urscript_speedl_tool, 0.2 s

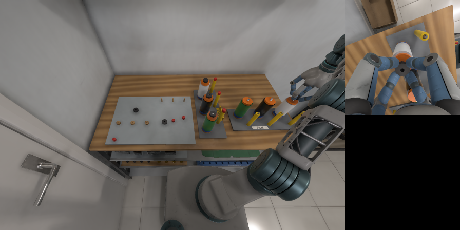R 635 509 476, 0 100 0, -90 0 -44, 25, tips 0 -23 157, 22 0 157, 0 21 158, -22 0 157. Base. Head 2 55. Camera 685, 0 82 57, 100 0 0

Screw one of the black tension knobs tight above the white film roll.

speedl(in_tool([0.002, -0.001, 0.022, 0.00, 0.01, -0.36]), a=5)
rq_move(239)
set_thumb([0.000, 0.000, 0.000])
set_index([0.000, 0.000, 0.000])
set_middle([0.000, 0.000, 0.000])
set_ring([0.000, 0.000, 0.000])
set_base([0.000, 0.000, 0.00])
set_head([0.00, 0.00])
